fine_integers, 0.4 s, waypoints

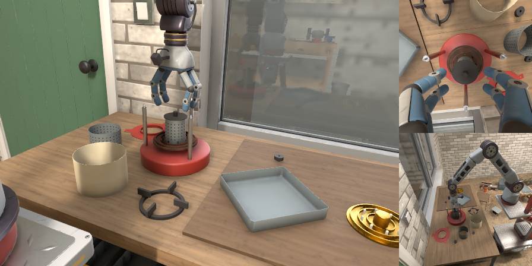R 785 2 179, 0 0 -100, 13 99 0, 69, tips 18 -43 147, 18 42 147, -18 42 147, -18 -42 146. Camera 119 -330 402, 86 33 -39, 38 -93 4
78548,211,17879,2002,31343,49,6930,1815,-4300,14654,1842,4230,14663,-1842,4248,14656,-1842,-4237,14640

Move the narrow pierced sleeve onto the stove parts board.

78568,207,16282,2064,31297,-32,6963,1815,-4273,14654,1842,4356,14660,-1842,4290,14641,-1842,-4299,14625
